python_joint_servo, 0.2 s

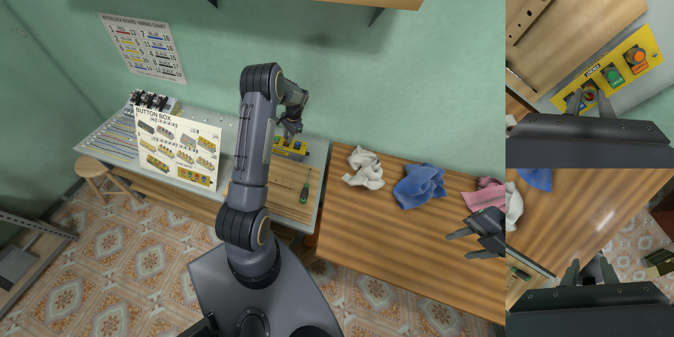R joints -6 37 18 79 -30 75 35, 523 -117 1036, 0 0 -100, -8 -100 0, 39. L joints 35 39 0 74 -20 56 151, 471 519 887, 0 0 -100, 6 100 0, 29. Torso joints 529. Base. Head 60 55. Camera 10 63 1532, 29 49 -82, 86 -50 0
right.servo_j([-0.100, 0.646, 0.308, 1.380, -0.527, 1.309, 0.619])
right.gripper.move(0.039)
left.servo_j([0.613, 0.681, 0.007, 1.300, -0.356, 0.984, 2.641])
left.gripper.move(0.029)
torso.move(0.529)
base.move(0.000, 0.000, 0.000)
head.move(1.043, 0.964)

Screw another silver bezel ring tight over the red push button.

left.servo_j([0.616, 0.689, 0.005, 1.301, -0.356, 0.974, 2.640])
left.gripper.move(0.000)
